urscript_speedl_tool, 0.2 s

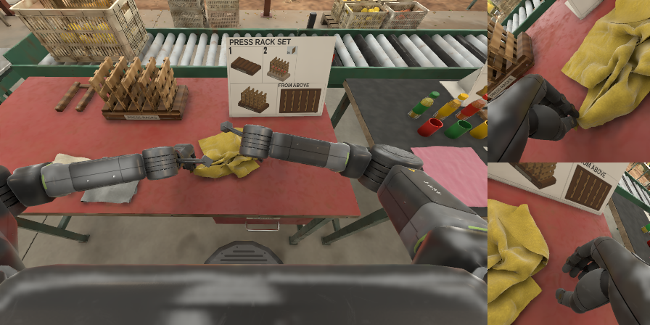R 73 537 364, 0 100 0, 55 0 84, 26, tips 15 27 125, 21 67 126, 4 68 126, -12 68 122, -28 70 109. L -181 565 332, 0 100 0, 2 0 -100, 0, tips 13 -43 124, 22 -51 126, 2 -50 126, -12 -47 122, -28 -49 109. Base. Head 0 57. Camera 1416, 0 85 53, 100 0 0

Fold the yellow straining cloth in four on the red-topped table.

speedl(in_tool([0.053, -0.055, 0.051, 0.01, 0.00, 0.57]), a=5) # right
rq_move(186) # right
set_thumb([0.000, 0.000, 0.000]) # right
set_index([0.000, 0.000, 0.000]) # right
set_middle([0.000, 0.000, 0.000]) # right
set_ring([0.000, 0.000, 0.000]) # right
set_little([0.000, 0.000, 0.000]) # right
speedl(in_tool([-0.002, 0.000, 0.000, 0.00, 0.00, 0.00]), a=5) # left
rq_move(255) # left
set_thumb([0.000, 0.000, 0.000]) # left
set_index([0.000, 0.000, 0.000]) # left
set_middle([0.000, 0.000, 0.000]) # left
set_ring([0.000, 0.000, 0.000]) # left
set_little([0.000, 0.000, 0.000]) # left
set_base([0.000, 0.000, 0.00])
set_head([0.00, 0.00])
